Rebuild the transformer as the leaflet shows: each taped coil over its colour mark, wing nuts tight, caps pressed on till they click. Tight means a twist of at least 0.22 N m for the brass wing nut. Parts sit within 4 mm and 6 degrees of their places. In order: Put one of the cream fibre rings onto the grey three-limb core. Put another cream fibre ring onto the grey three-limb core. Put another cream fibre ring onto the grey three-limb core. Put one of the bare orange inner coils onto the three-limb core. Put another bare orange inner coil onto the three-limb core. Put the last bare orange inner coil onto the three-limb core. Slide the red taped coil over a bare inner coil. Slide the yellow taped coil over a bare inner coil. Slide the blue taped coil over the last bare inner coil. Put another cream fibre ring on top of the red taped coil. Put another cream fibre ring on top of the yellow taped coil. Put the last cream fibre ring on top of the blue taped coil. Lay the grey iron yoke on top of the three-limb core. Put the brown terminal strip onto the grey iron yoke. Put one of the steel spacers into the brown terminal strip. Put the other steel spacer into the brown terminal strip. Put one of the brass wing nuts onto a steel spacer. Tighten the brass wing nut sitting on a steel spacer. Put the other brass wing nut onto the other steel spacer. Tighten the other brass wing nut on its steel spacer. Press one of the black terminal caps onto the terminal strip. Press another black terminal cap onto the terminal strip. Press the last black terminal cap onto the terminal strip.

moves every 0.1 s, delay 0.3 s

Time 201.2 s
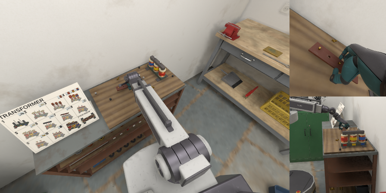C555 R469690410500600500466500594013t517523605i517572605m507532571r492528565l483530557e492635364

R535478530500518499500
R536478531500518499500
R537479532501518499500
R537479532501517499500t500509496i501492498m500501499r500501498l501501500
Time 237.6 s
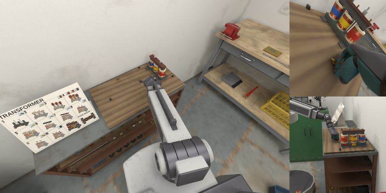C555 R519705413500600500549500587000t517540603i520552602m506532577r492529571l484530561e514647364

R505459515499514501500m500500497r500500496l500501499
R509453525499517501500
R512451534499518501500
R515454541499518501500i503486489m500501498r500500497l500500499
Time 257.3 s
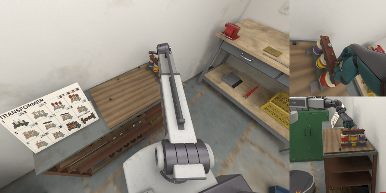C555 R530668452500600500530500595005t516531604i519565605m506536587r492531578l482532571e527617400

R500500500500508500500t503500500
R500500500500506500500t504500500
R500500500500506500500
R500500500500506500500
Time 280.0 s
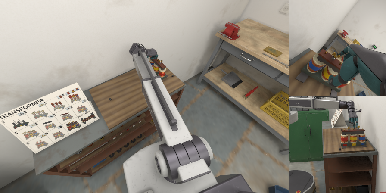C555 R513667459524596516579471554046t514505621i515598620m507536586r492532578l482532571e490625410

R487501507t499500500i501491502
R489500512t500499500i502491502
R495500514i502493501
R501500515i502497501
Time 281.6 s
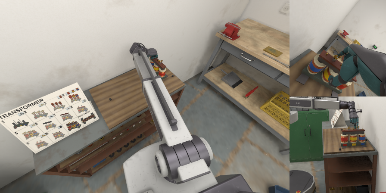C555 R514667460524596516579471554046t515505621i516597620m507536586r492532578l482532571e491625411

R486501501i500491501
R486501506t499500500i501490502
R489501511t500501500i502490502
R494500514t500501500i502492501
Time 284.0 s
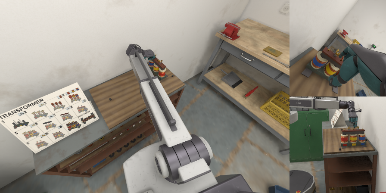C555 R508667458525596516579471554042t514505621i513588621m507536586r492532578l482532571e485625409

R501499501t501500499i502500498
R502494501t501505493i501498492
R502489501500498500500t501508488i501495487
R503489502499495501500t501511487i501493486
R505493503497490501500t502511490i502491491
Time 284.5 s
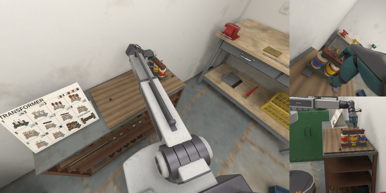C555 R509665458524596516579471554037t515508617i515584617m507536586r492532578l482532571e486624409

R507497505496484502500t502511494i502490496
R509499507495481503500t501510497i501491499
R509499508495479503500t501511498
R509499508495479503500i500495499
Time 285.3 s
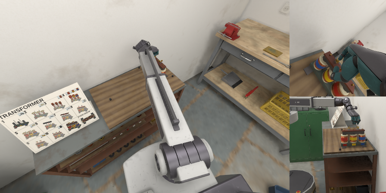C555 R514663462512599512547483587007t518530604i518567605m507536586r492532578l482532571e504617407

R509499508494479503500t500501499i500498499
R509499508494479503500t500504498i501494497m500499497r500499497l501500498
R508499507495481503500t500501500i500500501m499501500r499500500l501500500
R506500506496484503500t500503500i500498500m499500500r500499499l501500500
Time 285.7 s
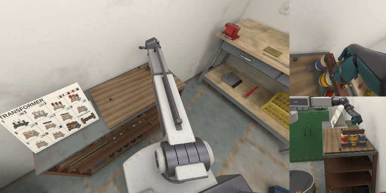C555 R517662466505600506516493598005t518530604i518565604m507536586r492532578l482532571e517614410

R505500505497487502500t500500502i499503502m500501502r500500501
R504500504498491502500t500500501l500501501
hold
Rt500499500
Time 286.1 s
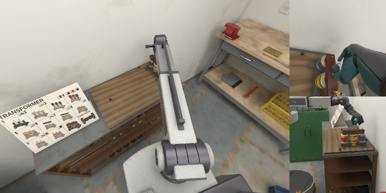C555 R519662468501600501491499600002t517532604i518562604m506536586r492531578l482532570e527612416

R500500500500500500500
hold
hold
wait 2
R500505500
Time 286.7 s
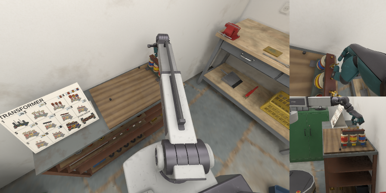C555 R520662468500600500487500599004t517531604i518564605m507536587r492531578l482533570e529612417

R500510500
R500511500
R500509500
R500508500
R500507500
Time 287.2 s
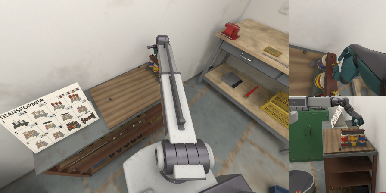C555 R520665468500600500487500599004t517531604i518564605m507536587r492531578l482533570e529615417

hold
R500501501
hold
hold
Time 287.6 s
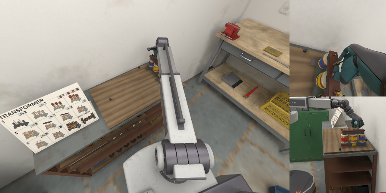C555 R520668468500600500487500599004t517531604i518564605m507536587r492531578l482533570e529617416

R500500500
R500500500500502500500
R500500500500508500500
R500500500500514500500
R500500500500517500500
R499500500500518500500
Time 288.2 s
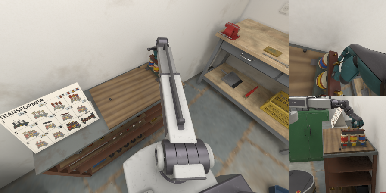C555 R520668468500600500490500600004t517531604i518564605m507536587r492531578l482533570e527617416

R500500500500518499500
R500500500500517499500
R500500500500517500500
R500500500500518500500
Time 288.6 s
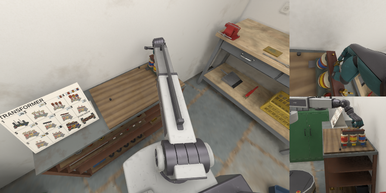C555 R520668468499600500517500599005t517531604i518565605m507536587r492531578l482533570e521617415

R499500500500518500500
R500500500499517500500t502501499
R500500500499517500500i500499499
R500500500500518499500t503501499
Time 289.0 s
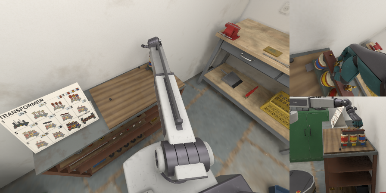C555 R520668468500600500542500591005t516531604i518565605m507536587r492531578l482533570e515617417

R499500500500518499500
R500500500500518500500
R500500500500518500500t504501500
R500499500500518500500
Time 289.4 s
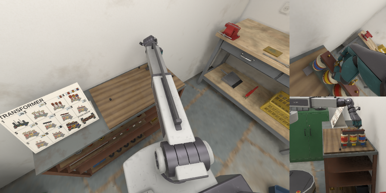C555 R519668467500600500565500576005t516531604i518565605m507536587r492531578l482533570e508617420

R500499500500518500500
R500500500500518500500t504501499
R500500500500518500500t505501499
R499500500499518500500
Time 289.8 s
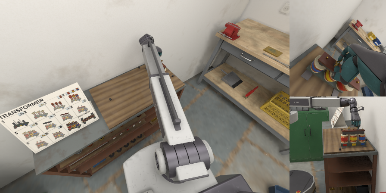C555 R519668467500600500583500555005t516531604i518565605m507536587r492531578l482533570e503617425

R499499500499518500500
R500499500500517500500i499498500
R500499500500513500500t506502500
R500499500500509500500t507502499
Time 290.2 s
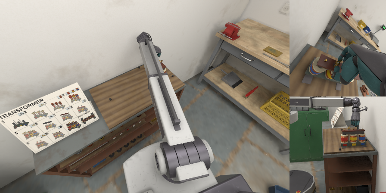C555 R519668467500600499595500531005t516531604i519565605m507536587r492531578l482533570e500617432

R500500500500498500500
Ri499498499
Rt508502499
Ri499498499
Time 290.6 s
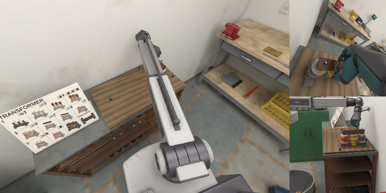C555 R519668467500600499599500517005t515530604i518565605m507536587r492531578l482533570e499617435

hold
R500499500t508500499i499500499
Rt508497501i498502500
Rt508496501i498503500
R500498500i498504500
Rt508496500
Rt504498499i498503500
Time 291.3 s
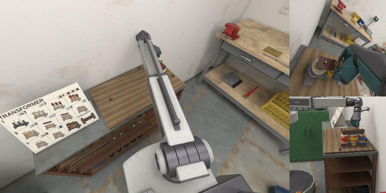C555 R519668467500600499598500521007t517529604i518566605m507536587r492531578l482533570e499617434

Rt498499499i498502500
R501499499500501500500t494501499
R501497499t493501500
R501489500
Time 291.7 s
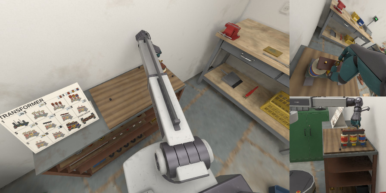C555 R519668467500600499598500520012t525525604i517569605m507536587r492531578l482533570e499617434

R500481499500499500500t498501500i499500500
R497479496500493500500t499503499i500496499m500499498r500499498l501500499
R493483492500486500500t500505498i501495498m500498496r500499496l502499496
R483495486500479500500t500499500i500499500m499500500r499500500l501500500
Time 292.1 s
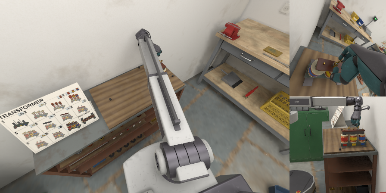C555 R519663467500600499598500520012t518526604i517571605m507536587r492531578l482533570e499613434

R472507483500474500500t500498501r500501501
R463520492501473500500m500501503
R458530505501473500500
R460537518500475500500l500500501
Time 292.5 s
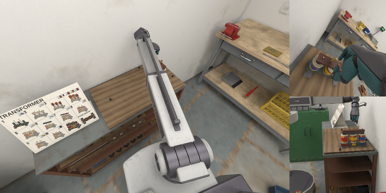C555 R511661461500600499587500549009t518528603i517568605m506536585r491531578l482532569e496611421

R465540525500477501500
R473542526501478501500
R481542522501480501500
R490539514500487501500
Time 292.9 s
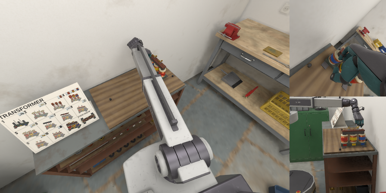C555 R494676467501600499562500578011t517527604i517569605m506536587r492532578l482532570e488624420

R498534506501494501500
R500526502501498501500
R501518501
R501509501
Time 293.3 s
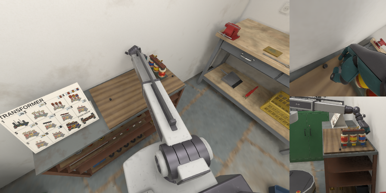C555 R488693473501600500544500590011t517527604i517569605m506536587r492532578l482532570e487639423

hold
hold
hold
R500500500
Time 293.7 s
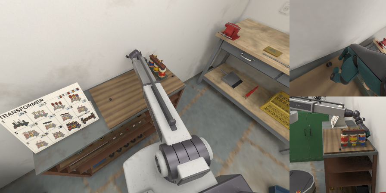C555 R488698473500600500544500590011t517527604i517569605m506536587r492532578l482532570e488643424

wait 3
R494504502500499500500
R488509504
R489512504500499500500
R495513502
R499511500
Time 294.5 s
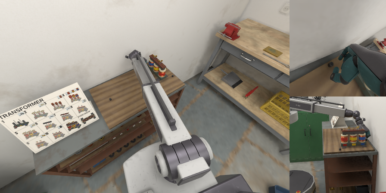C555 R486700474500600500544500590011t517527604i517569605m506536587r492532578l482532570e485645424

R500508500
hold
hold
hold
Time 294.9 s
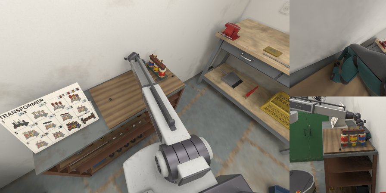C555 R484705474500600500543500590011t517527604i517569605m506536587r492532578l482532570e484649425

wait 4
Rt500504500i500497500
Rt500505500i501495500
hold
Ri501495499
Ri500495499
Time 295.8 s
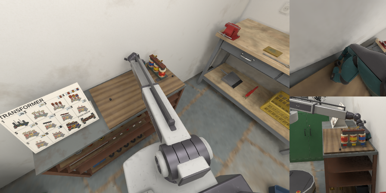C555 R484705474500600500543500590009t517528604i517568605m506536587r492532578l482532570e484649425

Rt500501500i500495499
Rt500502500i501495499
Rt500501500i500499500
Rt500502498i500498498m500500499r500499499
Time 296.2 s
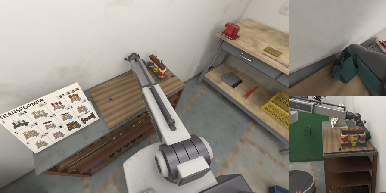C555 R484705474500600500543500590002t517532604i518562604m506536587r492532578l482532570e484649425

Rt501505497i501495497m500499496r500499496l501499497
Rt501506496i502493496m500498496l502499496
Rm500498496r500499496
Rt500507497i501492496m500498496r500499496l502500496
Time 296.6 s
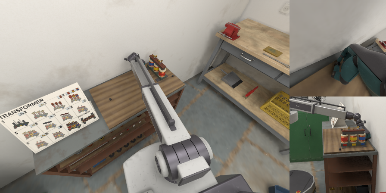C555 R484705474500600500543500590000t517533604i519560604m507536586r492531578l482532570e484649425

Rt500506497m500498496r500499496l501499496
Rm500499496r500499496l501499496
Rm500499496r500499496l501499496
Rm500499496r500499496l501500497
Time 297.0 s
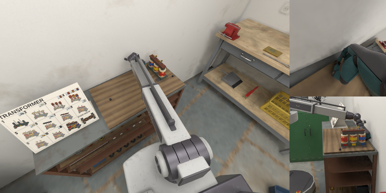C555 R484705474500600500543500590000t518534604i519560604m507533581r492530573l483531565e484649425

R501495500m500499496r500499496l501500497
R501486500m500499496r500499496
R502476498499502500500
R504467495499504500500m500500497r500500496l500501499
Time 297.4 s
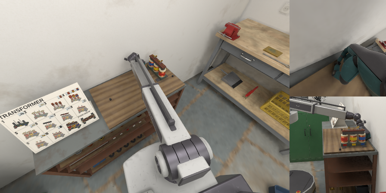C555 R484705474500600500543500590000t518534604i519560604m507532576r492529569l484530560e484648425

R509459489500506500500
R516455480499507501500
R523456473499507501500m500501498r499500497l500501500
R529461469499508500500
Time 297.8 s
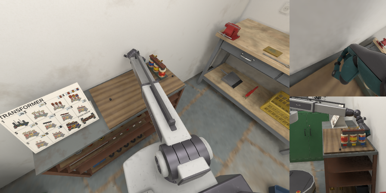C555 R486692472500600500547500588000t518534604i519560604m507532572r492528566l484530558e485636422

R534467467499508500500
R538472467499508500500
R542476468499509500500
R546480470499510500500
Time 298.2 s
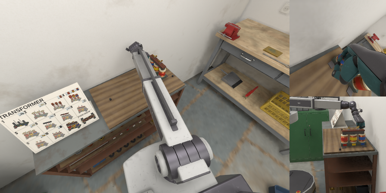C555 R497674460499600500557501582000t518534604i519560604m507532570r492529564l483531557e494620410

R549486475498510500500
R548492482498511500500
R543498490499511500500
R536504498499512500500
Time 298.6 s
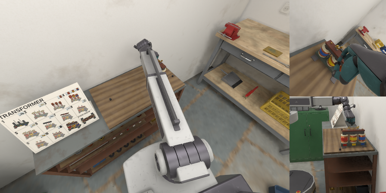C555 R516663447498600499568502574000t518534604i519560604m507533570r492529564l483531556e509612400

R526508502499511500500
R513510502499508500500
R504508501499504500500
hold
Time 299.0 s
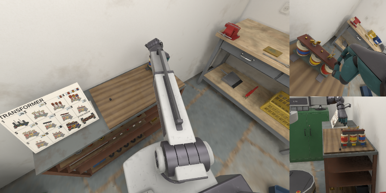C555 R533663443497600498579504561000t518534604i519560604m507533570r492529564l483531556e520613401

hold
R500500501
hold
hold
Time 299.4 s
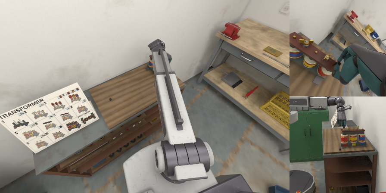C555 R535666444496600498582504557000t518534604i519560604m507533570r492529564l483531556e520614402

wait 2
R500501501
R500503502
R500504502
R499504501
R499504501
R500505501
R501505501
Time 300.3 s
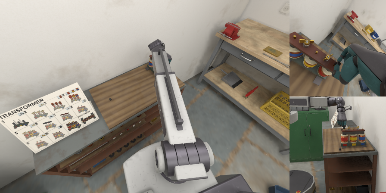C555 R535667444496600498582504557000t518534604i519560604m507533570r492529564l483531556e520615402

R500505500
R500505500
R500504501
R500503501
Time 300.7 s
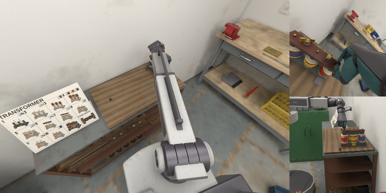C555 R535669444496600498582504557000t518534604i519560604m507533570r492529564l483531556e520617402

Rt500504497i501495498
Ri501494497
Rt500505497i501493497
hold
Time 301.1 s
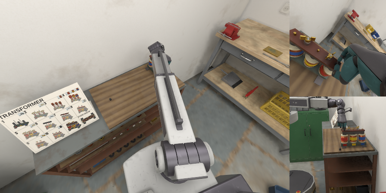C555 R535670444496600498582504557000t518535604i519560604m507533570r492529564l483531556e520618402

R500502501t501509494i503488493m500500501r500501499
R500504501t501512492i503485491
R500506501t501513492
R500506501t502513493m500500499
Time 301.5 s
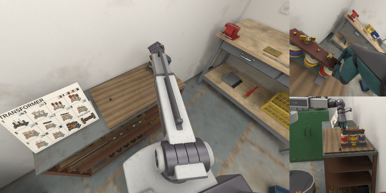C555 R535670444496600498582504557000t518535604i519560604m507533570r492529564l483531556e520618403

R501507500
R502509500
R502511500
R501500501
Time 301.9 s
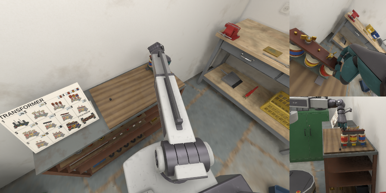C555 R535671445497600498582504557000t516536603i520559603m507533570r492529564l483531557e520619403

hold
R501501500
hold
hold
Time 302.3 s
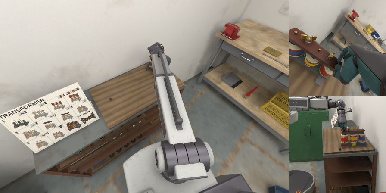C555 R535671445496600497582504557000t516535604i520558603m507533570r492529564l483531557e520619403

hold
R502500499
hold
hold
R500500500
